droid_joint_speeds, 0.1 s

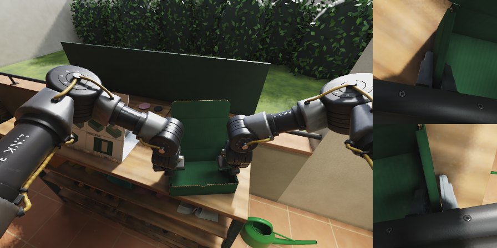R joints 99 14 -124 105 -61 -22 -9, 555 -152 883, 38 -7 -92, 12 -99 13, 17. L joints 99 6 -121 107 -66 -24 16, 533 90 894, 42 5 -90, 10 -99 0, 8. Torso joints 749. Base. Head 3 39. Camera 130 6 1457, 78 4 -63, 5 -100 0

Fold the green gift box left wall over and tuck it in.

[0.00, 0.00, 0.00, 0.00, 0.00, 0.00, 0.00, 0.85, 0.00, 0.00, 0.00, 0.00, 0.00, 0.00, 0.00, 1.00, 0.000, 0.000, 0.000, 0.00, 0.00, 0.00]
